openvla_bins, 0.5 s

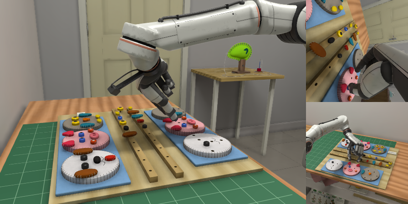R 47 33 810, 55 73 41, -35 -25 90, 22, tips 21 36 177, 21 98 178, 9 62 105, -14 57 94, -30 55 84. Base. Camera 321, 1 -96 -26

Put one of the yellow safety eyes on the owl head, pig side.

68 107 196 112 89 172 42 128 128 128 128 128 128 128 128 128 128 128 128 128 128 128 128 128 128
